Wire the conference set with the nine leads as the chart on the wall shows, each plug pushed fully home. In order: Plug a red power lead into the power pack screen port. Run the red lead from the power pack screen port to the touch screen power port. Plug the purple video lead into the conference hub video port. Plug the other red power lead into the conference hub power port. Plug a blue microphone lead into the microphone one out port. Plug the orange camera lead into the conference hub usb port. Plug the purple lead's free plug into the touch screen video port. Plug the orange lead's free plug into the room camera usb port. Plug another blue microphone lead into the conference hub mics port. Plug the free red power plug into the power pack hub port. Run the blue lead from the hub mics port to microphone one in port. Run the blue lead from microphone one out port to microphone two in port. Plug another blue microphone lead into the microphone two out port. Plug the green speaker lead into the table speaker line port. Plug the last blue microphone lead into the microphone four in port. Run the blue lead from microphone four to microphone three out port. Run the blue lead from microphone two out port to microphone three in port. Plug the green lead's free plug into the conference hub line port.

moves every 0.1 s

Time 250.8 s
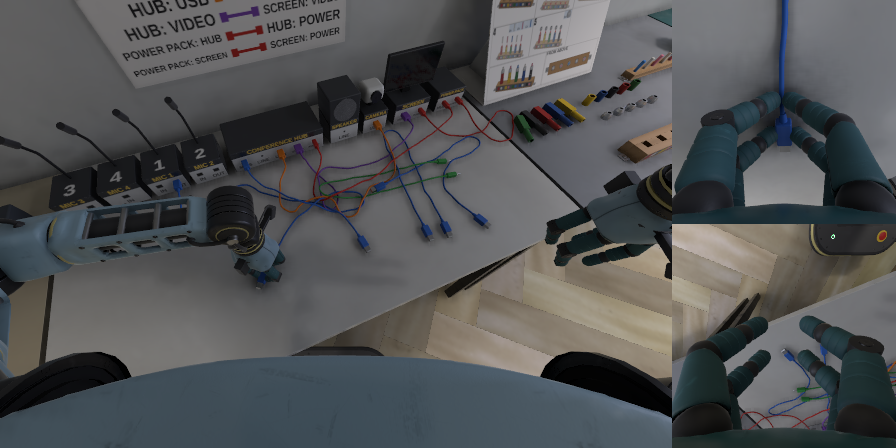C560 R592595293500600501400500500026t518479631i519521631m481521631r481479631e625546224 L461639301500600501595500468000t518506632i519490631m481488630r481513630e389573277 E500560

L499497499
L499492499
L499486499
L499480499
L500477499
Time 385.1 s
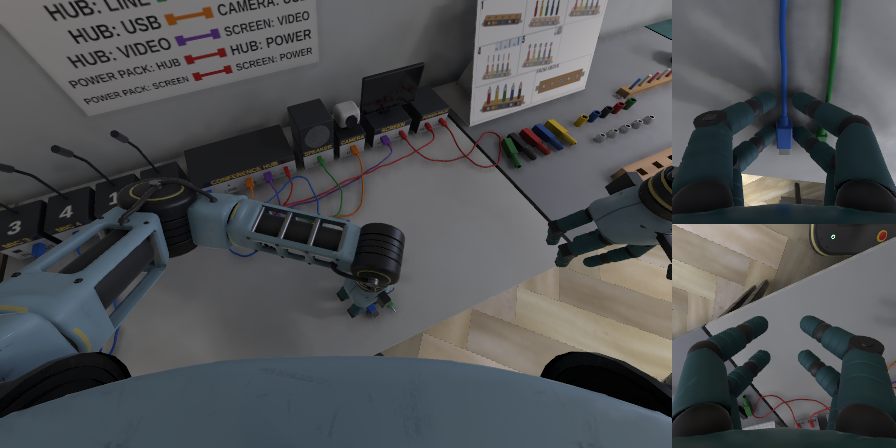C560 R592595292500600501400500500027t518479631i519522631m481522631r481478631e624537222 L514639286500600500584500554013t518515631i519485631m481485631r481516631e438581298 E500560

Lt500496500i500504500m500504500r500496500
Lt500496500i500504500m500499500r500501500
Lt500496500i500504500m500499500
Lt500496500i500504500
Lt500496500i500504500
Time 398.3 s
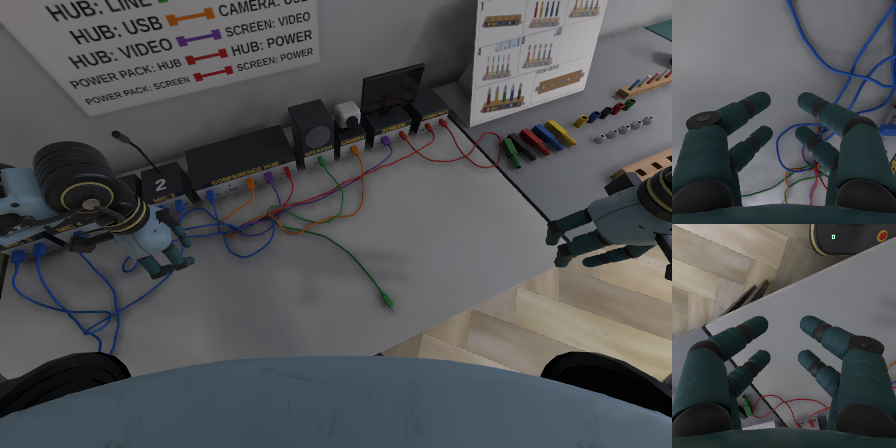C560 R592596292500600501400500500027t518479631i519522631m481522631r481478631e624537222 L428616300499600500464499593023t518519631i519480631m481481631r481519631e373552249 E500560

L581500501500536499500e528536575
L581499494500536499500e537531573
L581499488500537499500
L581499486500537499500
L580500486500537499500
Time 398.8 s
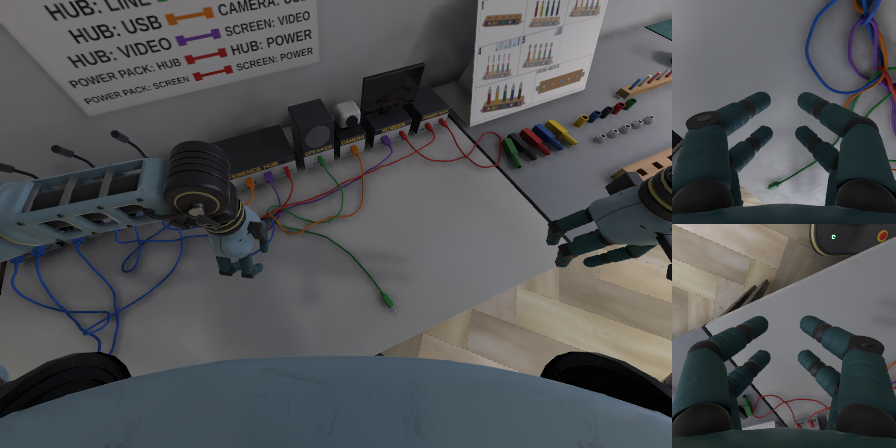C560 R592595292500600501400500500027t518479631i519522631m481522631r481478631e624537222 L463616298499600500518500598023t518519631i519480631m481481631r481519631e390566280 E500560

L580500487500537499500
L580500489500537499500
L581501489500538499500
L580506490500538498500
L578512491500537498500
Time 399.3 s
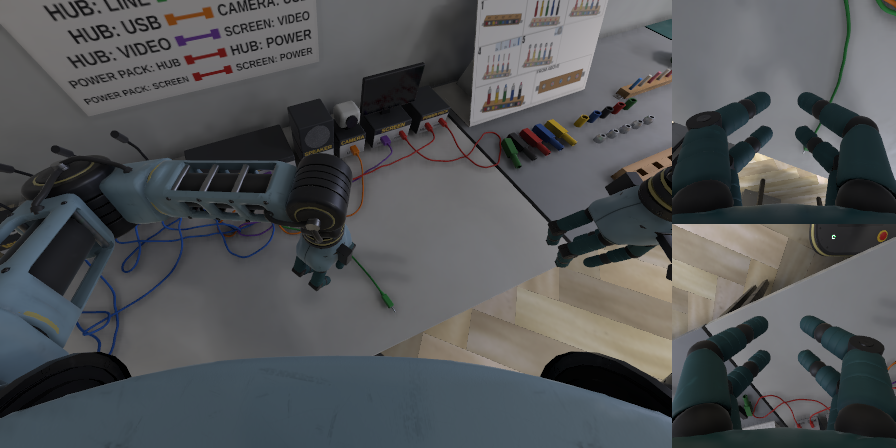C560 R592595292500600501400500500027t518479631i519522631m481522631r481478631e624537222 L498616293499600499568501573023t518519631i519480631m481481631r481519631e423571300 E500560

L570519493500533498500
L559524495501528498500
L543525495501519498500
L529522496501511498500
L515514497
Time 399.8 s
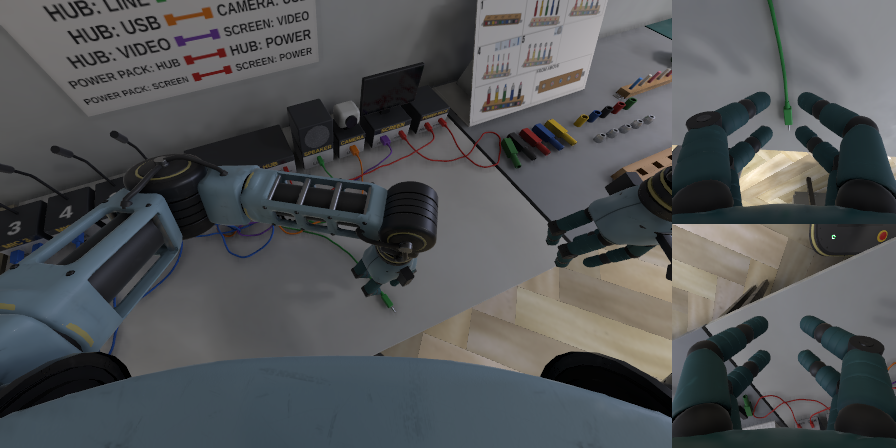C560 R592595292500600501400500500027t518479631i519522631m481522631r481478631e624537222 L522626291499600500590501543023t518520631i519480631m481481631r481519631e447573301 E500560

hold
hold
hold
hold
hold
hold
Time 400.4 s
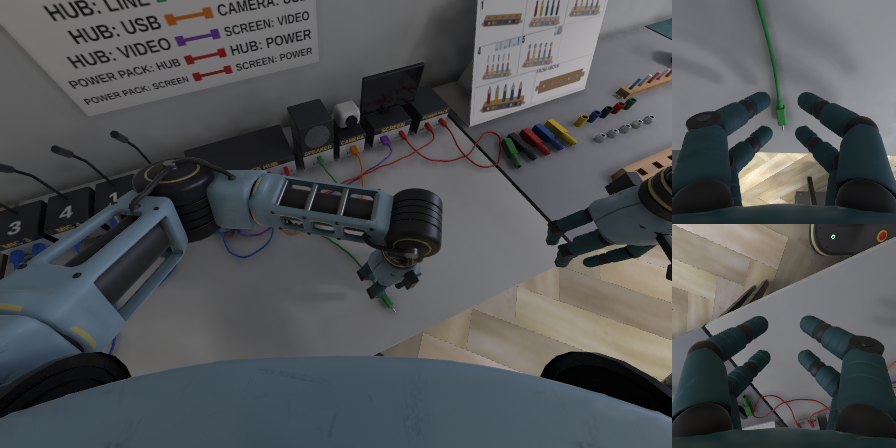C560 R592595292500600501400500500027t518479631i519522631m481522631r481478631e624537222 L524627291500600500591500542023t518520631i519480631m481481631r481519631e448574301 E500560

L498500499
hold
hold
hold
L499510495500495500500
L499521492500491500500
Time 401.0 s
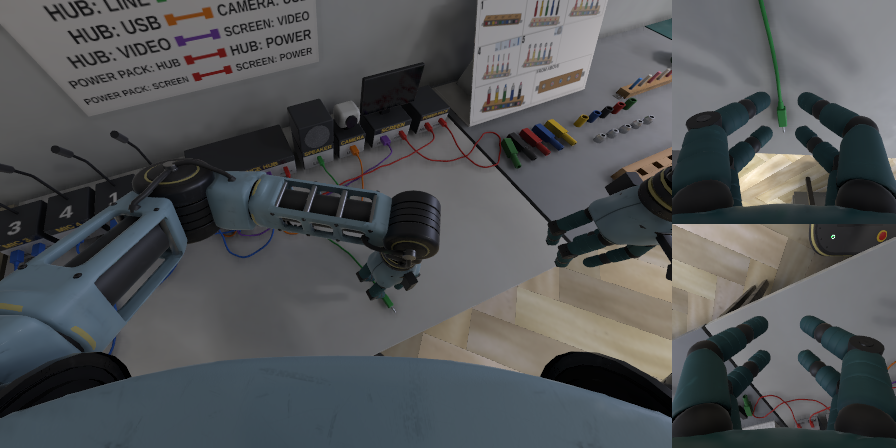C560 R592595292500600501400500500027t518479631i519522631m481522631r481478631e624537222 L524629290500600500590500544023t518520631i519480631m481481631r481519631e448574301 E500560

L498529491500490500500
L498528493500492500500
L498522496
L499514497t500496500i500504500m500504500r500495500
hold
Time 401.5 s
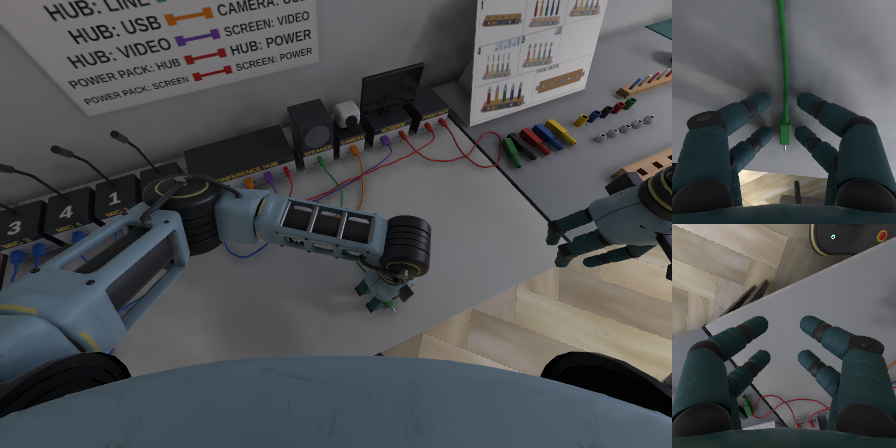C560 R592595292500600501400500500027t518479631i519522631m481522631r481478631e624537222 L523639288500600500585500552019t518518631i519482631m481483631r481517631e448579299 E500560

L500502499t500496500i500504500r500495500
Lt500496500i500504500m500504500r500495500
Lt500496500i500504500m500504500r500495500
Lt500496500i500504500m500504500r500495500
Lt500496500i500504500m500501500r500499499
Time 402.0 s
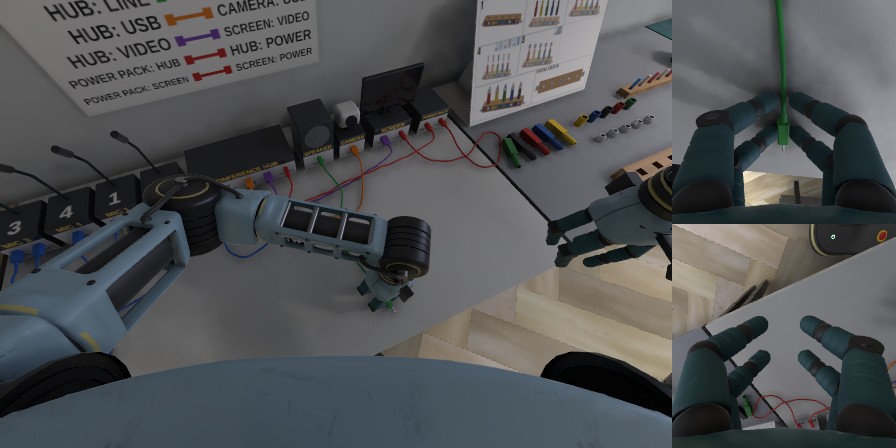C560 R592595292500600501400500500027t518479631i519522631m481522631r481478631e624537222 L524639288500600500585500552007t518511631i519488631m481487631r481513632e448579299 E500560

Lt500496500i500504500m500499500r500500499
Lt500496500i500504500
Lt500496500i500504500
Lt500496500i500504500
Lt500495500i500505500r500501500
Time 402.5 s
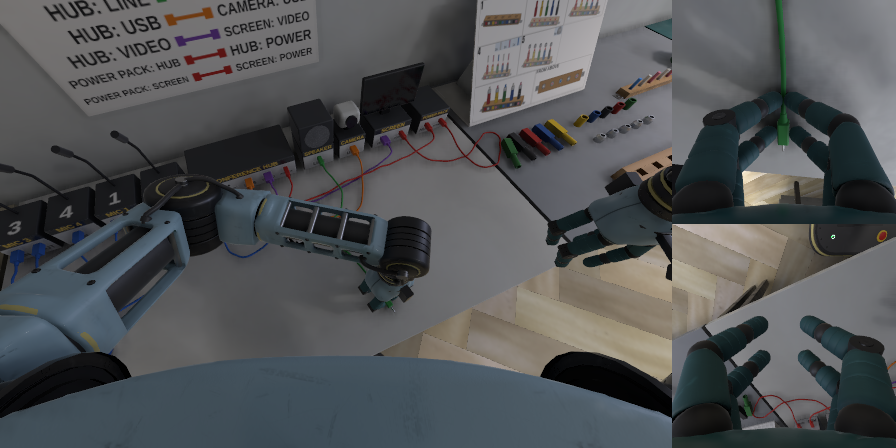C560 R592595292500600501400500500027t518479631i519522631m481522631r481478631e624537222 L524639288500600500585500552000t518508632i519491632m481486631r481513631e448579299 E500560

Lt500494500i500506500
Lt500493499i500507499
Lt500491495i500513494m500511496r500490496
Lt500478486i500532479m500530484r500470484
Lt500467476i500544462m500542469r500458469
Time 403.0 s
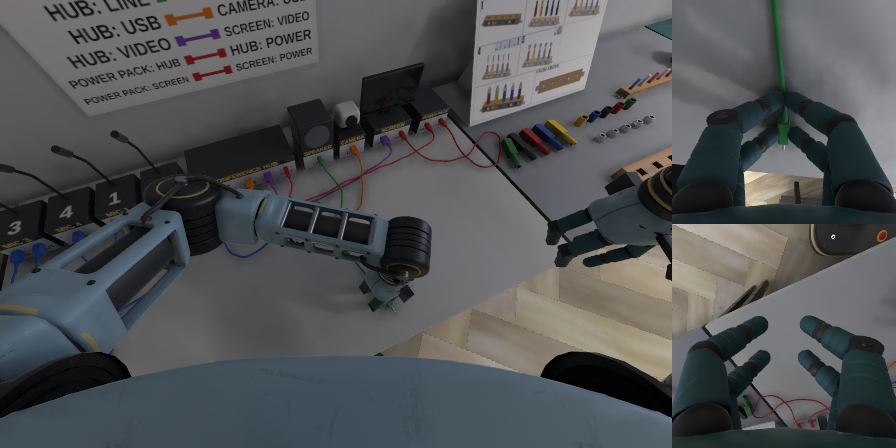C560 R592595292500600501400500500027t518479631i519522631m481522631r481478631e624537222 L524639288500600500585500552000t518507632i519493632m481489630r481511630e448579299 E500560

Lt500465473i500546457m500543464r500457464
Li500545458r500457464
L498499499t500466474
L499497499
L499491500
L499485500
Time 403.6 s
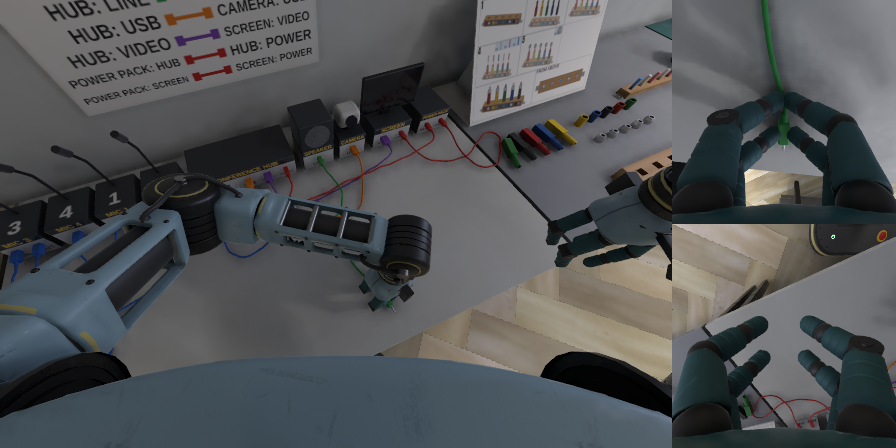C560 R592595292500600501400500500027t518479631i519522631m481522631r481478631e624537222 L523638288500600500585500552000t518506632i519494631m481490630r481511630e448579299 E500560

L499480499
L499477499
L499479499
L500483499
L499491499
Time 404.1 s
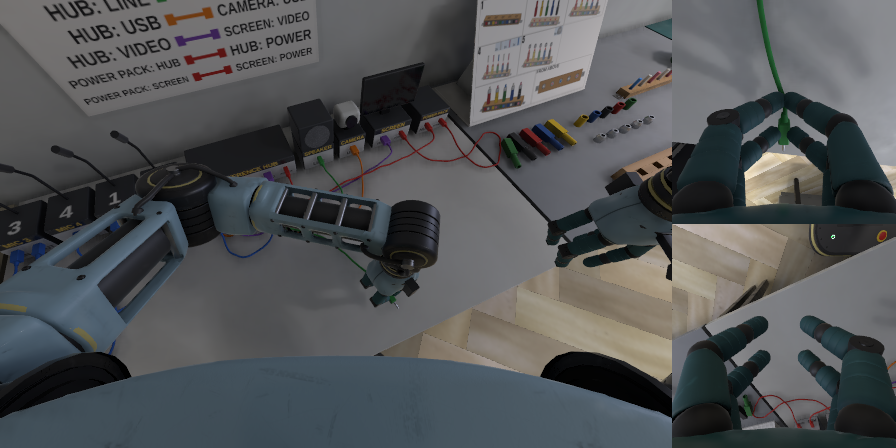C560 R592595292500600501400500500027t518479631i519522631m481522631r481478631e624537222 L523629288500600500585500552000t518506632i519494631m481490630r481511630e448576300 E500560

hold
hold
L499499499
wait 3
L498491500500492500500
L495482502500484500500
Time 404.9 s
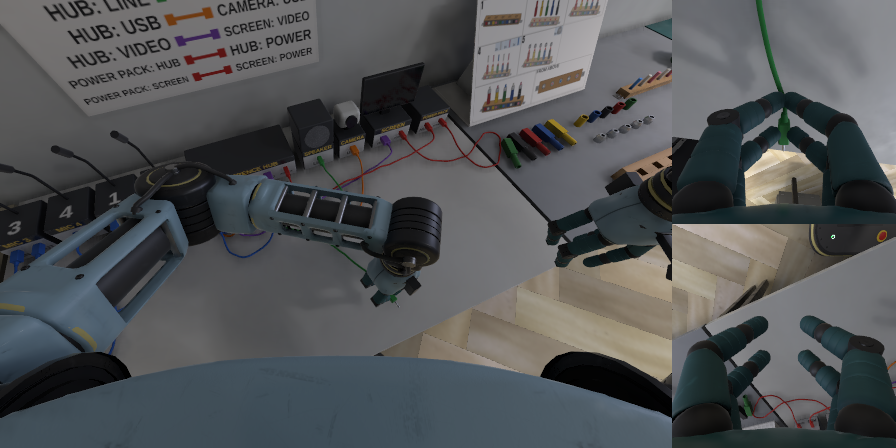C560 R592595292500600501400500500027t518479631i519522631m481522631r481478631e624537222 L523627288500600500583500556000t518506632i519494631m481490630r481511630e448575300 E500560

L485474509501473500500
L473472516500464500500
L459479524500455500500
L449487530500450501500e450493501
L443494533500447501500e445490498
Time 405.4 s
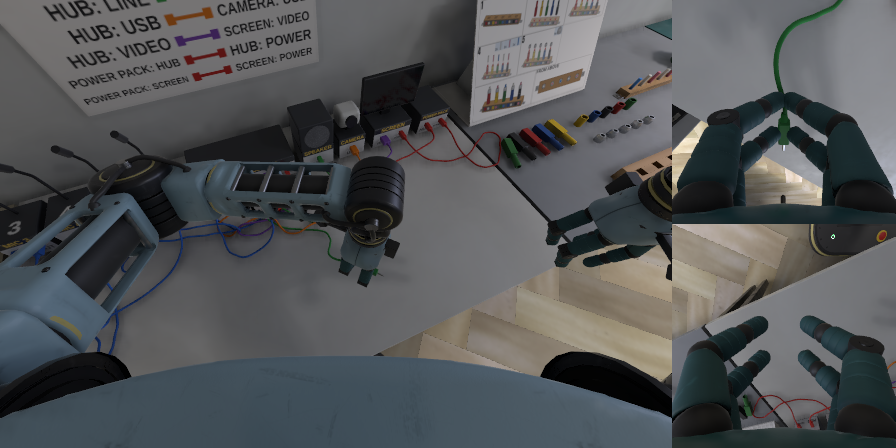C560 R592595292500600501400500500027t518479631i519522631m481522631r481478631e624537222 L509618297501600500537500593000t518506631i519494631m481490630r481511630e435573301 E500560

L441496533500446501500
L440498533500445501500
L440499533500445501500
L440500533500445500500t500468476i500543459
L440500533500445500500
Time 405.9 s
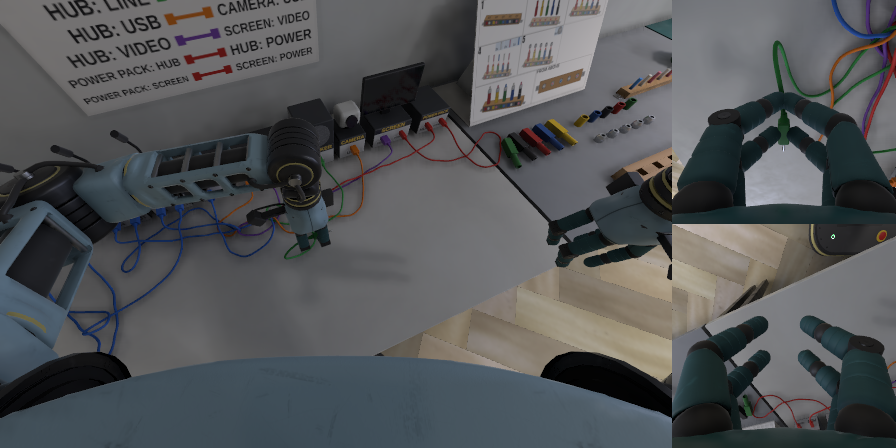C560 R592595292500600501400500500027t518479631i519522631m481522631r481478631e624537222 L484617312501600500458500591000t518504630i519495631m481490630r481510630e412571296 E500560

L440499533500445501500
L440499532499446501500
L440499532500446501500
L440500532500446501500
L440500533500446501500
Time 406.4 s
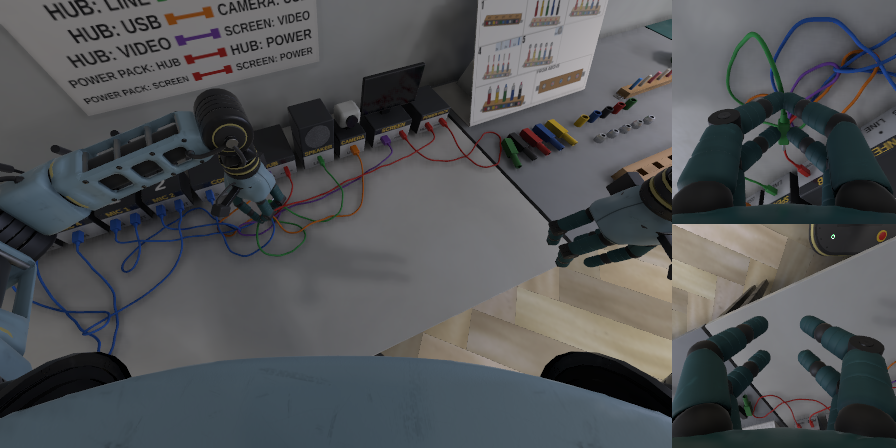C560 R592595292500600501400500500027t518479631i519522631m481522631r481478631e624537222 L459617326500600499405500531000t518504630i519495631m481490630r481510630e396569286 E500560

L441501534500446501500
L444506536501447501500
L450513536501451501500
L465525530501466500500
L480535520501482500500
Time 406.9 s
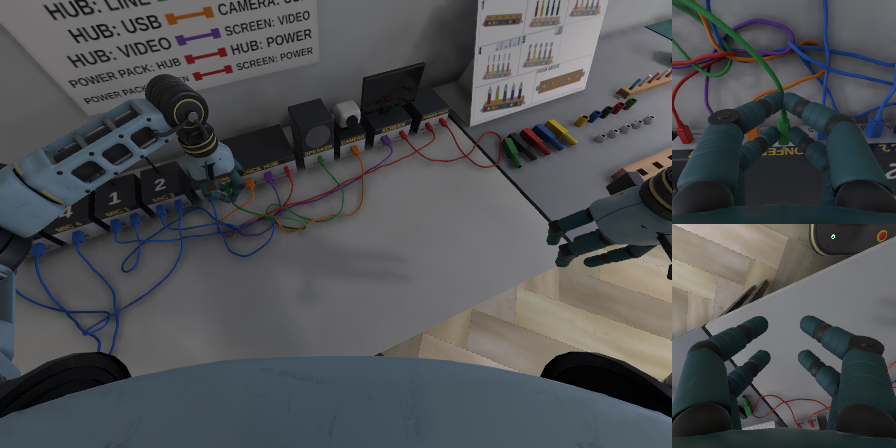C560 R592595292500600501400500500027t518479631i519522631m481522631r481478631e624537222 L438623341501600499407500464000t518504630i519495631m481490630r481510630e391569281 E500560

L492536510501494501500
L498530504
L500518501
hold
L500502499
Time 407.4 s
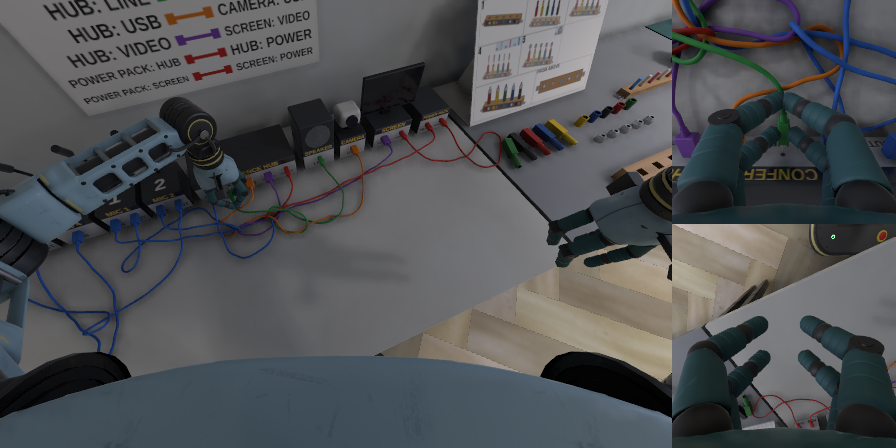C560 R592595292500600501400500500027t518479631i519522631m481522631r481478631e624537222 L437633343500600500408499461000t518504630i519495631m481490630r481510630e393572281 E500560

hold
hold
hold
hold
L501499499
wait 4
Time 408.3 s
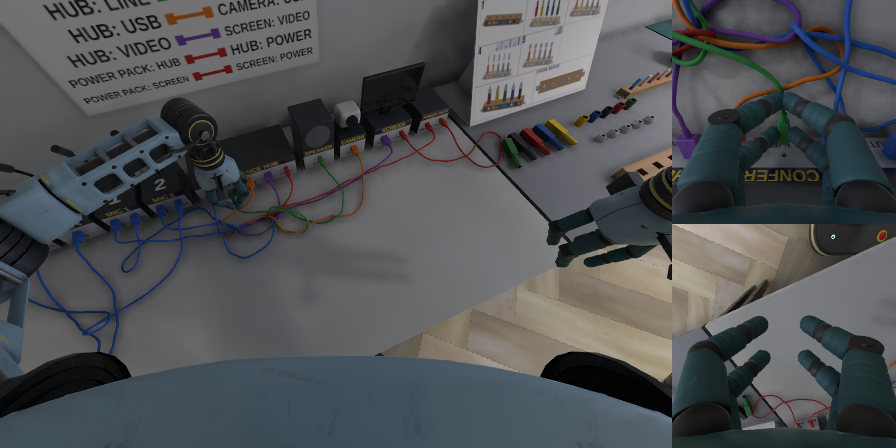C560 R592595292500600501400500500027t518479631i519522631m481522631r481478631e624537222 L437633343500600500408499461000t518504630i519495631m481490630r481510630e393573281 E500560

hold
L500500499502500500500
L499499499504500501500
L499499499504500501500
L499499499503500501500
L499500501502500501500
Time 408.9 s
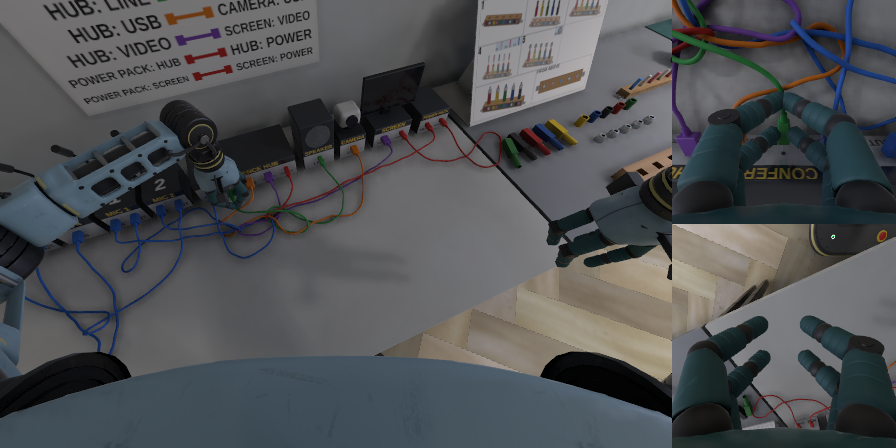C560 R592595292500600501400500500027t518479631i519522631m481522631r481478631e624537222 L437632343499600504408500461000t518504630i519495631m481490630r481510630e392572280 E500560

L498500504
L497500505
L497499506
L497499506
L496500506
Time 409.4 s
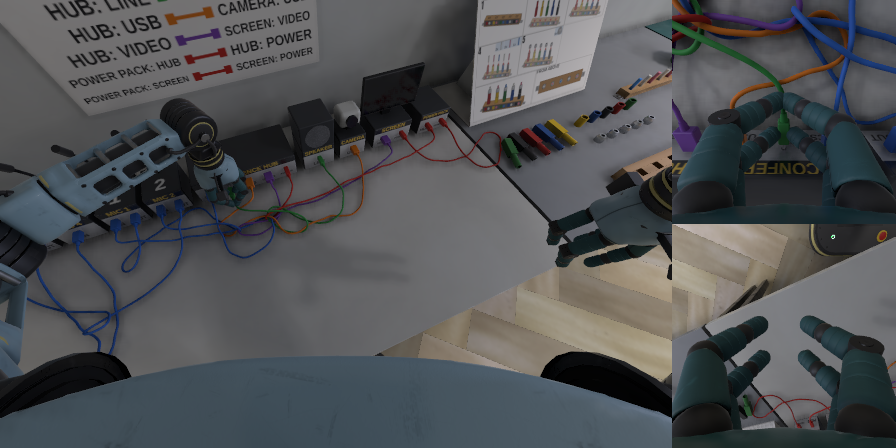C560 R592595292500600501400500500027t518479631i519522631m481522631r481478631e624537222 L436633345498600504408500461000t518504630i519495631m481490630r481510630e392572281 E500560

L496500507
L496500508
L495500509
L495500509
L495501509
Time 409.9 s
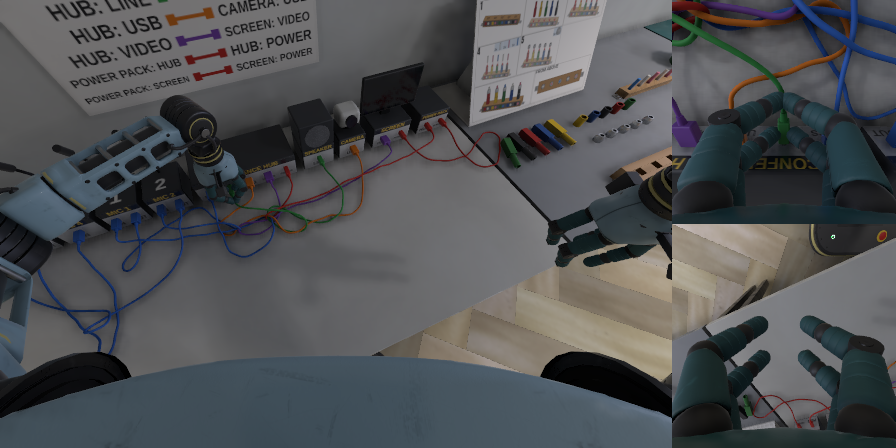C560 R592595293500600501400500500027t518479631i519522631m481522631r481478631e624537223 L435632348498600504408500461000t518504630i519495631m481490630r481510630e393573283 E500560

L496501507
hold
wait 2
L497501504t500472480i500540465m500539469r500460469
Lt500488491i500522484m500524486r500476486
Lt500508500i500496498m500500499r500500499
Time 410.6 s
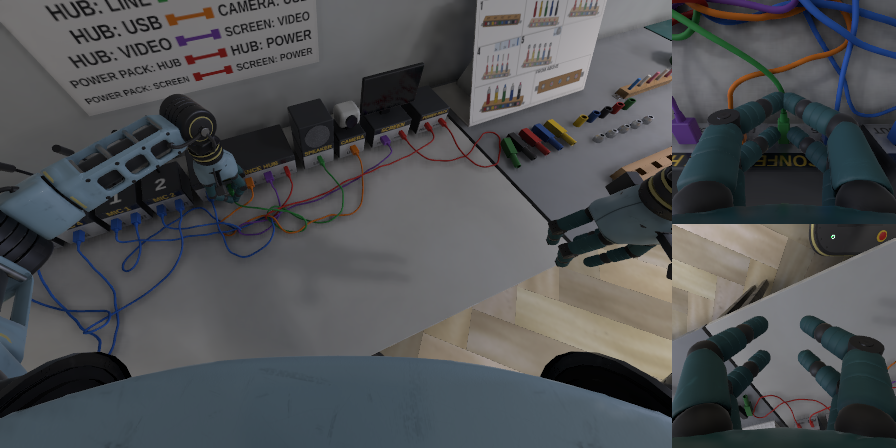C560 R592595292500600501400500500027t518479631i519522631m481522631r481478631e624537223 L435632348498600504408500461000t518505630i519495630m481489630r481511630e393573283 E500560

Lt500515501i500486500m500491501r500509501
Lt500516502i500484501m500490501r500509501
L499499500t500510501i500485501m500491501r500509501
L501489496498500499500t500503500i500495501m500496501r500504501
L502478493496500498500t500501500i500498501m500496501r500504501
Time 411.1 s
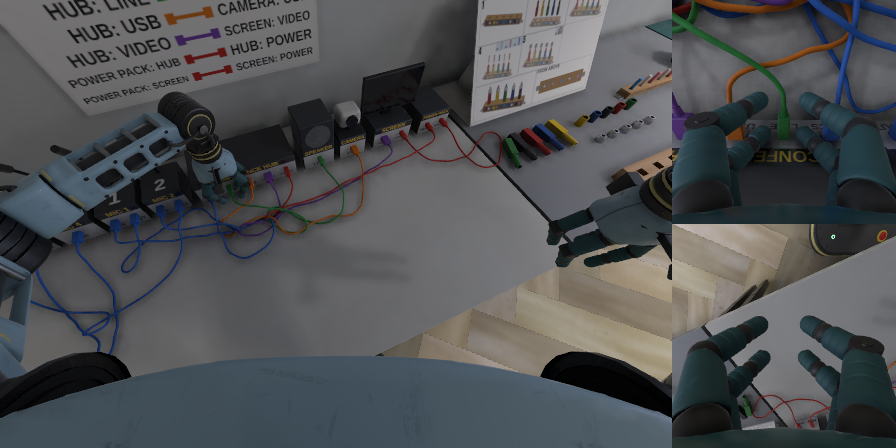C560 R592595292500600501400500500027t518479631i519522631m481522631r481478631e624537222 L435631348498600503408500461026t518521631i519479631m481479631r481521631e394572282 E500560

L505465488m500498500r500502500
L506456479498501499500m500499500r500501500
L503452466499504499500
L496452454499508500500
L484459445499511500500
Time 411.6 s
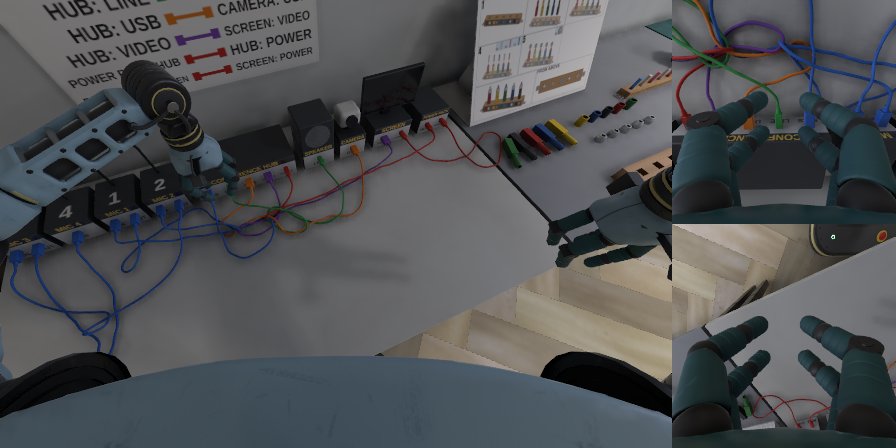C560 R592595292500600501400500500027t518479631i519522631m481522631r481478631e624537222 L436614338500600502406501465027t518521631i519478632m481478631r481522631e388566278 E500560

L473466441499513500500
L464474440499514500500
L460478440498515500500
L458480440498515500500
L458481441498515500500
